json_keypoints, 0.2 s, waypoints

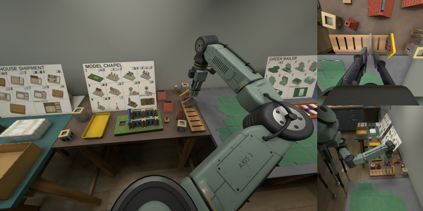R 720 -251 987, 0 0 -100, 100 0 0, 16. Base. Head -5 43. Camera 239 -7 1347, 73 -7 -68, -9 -100 0
{"arm": {"points": [720.1, -251.1, 1106.6, 701.9, -251.2, 986.7, 738.2, -251.1, 986.6]}, "base": [0.0, 0.0, 0.000], "head": [-0.089, 0.746]}

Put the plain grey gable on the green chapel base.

{"arm": {"points": [720.1, -251.1, 1102.6, 701.9, -251.2, 982.7, 738.2, -251.2, 982.6]}}
